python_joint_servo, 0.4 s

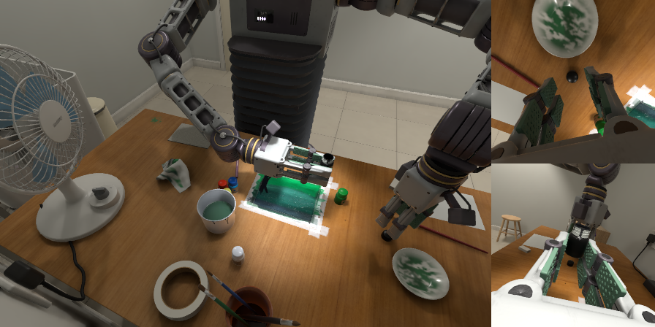R joints 65 11 -89 71 -2 31 -113, 569 268 131, -1 100 -1, 100 1 0, 25. L joints 78 66 -84 88 85 -84 71, 595 443 73, 0 0 -100, 75 -67 0, 45. Torso joints 258. Camera 962 266 525, -63 -30 -72, -40 92 -3
right.servo_j([1.127, 0.194, -1.560, 1.235, -0.042, 0.534, -1.981])
right.gripper.move(0.025)
left.servo_j([1.357, 1.147, -1.469, 1.538, 1.486, -1.472, 1.233])
left.gripper.move(0.045)
torso.move(0.258)

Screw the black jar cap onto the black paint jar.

right.servo_j([1.127, 0.194, -1.560, 1.234, -0.042, 0.535, -1.981])
right.gripper.move(0.000)
left.servo_j([1.340, 1.143, -1.473, 1.535, 1.476, -1.454, 1.236])
